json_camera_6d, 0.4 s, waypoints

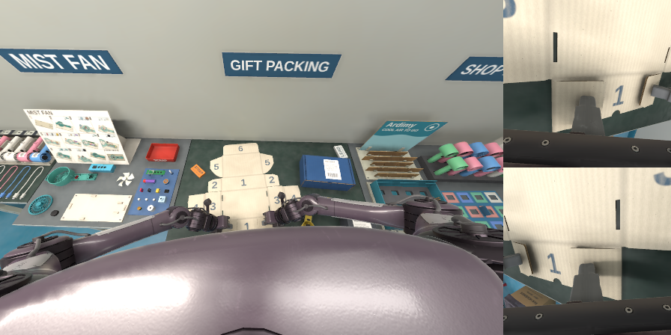R 61 261 788, -49 46 74, 87 17 47, 0. L -102 274 779, 49 38 78, 87 -32 -38, 0. Base. Head -6 60. Camera 1639, 0 -49 -87
{"right": {"position": [0.061, 0.261, 0.788], "rotation": [-0.091, -0.871, 0.482, 0.869, 0.166, 0.466], "gripper": 0.000}, "left": {"position": [-0.102, 0.274, 0.779], "rotation": [-0.104, -0.866, 0.489, 0.868, -0.319, -0.381], "gripper": 0.000}, "base": [0.000, 0.000, 0.000], "head": [-0.100, 1.051]}

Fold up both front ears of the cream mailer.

{"right": {"position": [0.069, 0.252, 0.774], "rotation": [-0.082, -0.882, 0.464, 0.895, 0.140, 0.424], "gripper": 0.000}, "left": {"position": [-0.110, 0.267, 0.764], "rotation": [-0.112, -0.875, 0.471, 0.890, -0.299, -0.343], "gripper": 0.000}, "base": [0.000, 0.000, 0.000], "head": [-0.099, 1.050]}
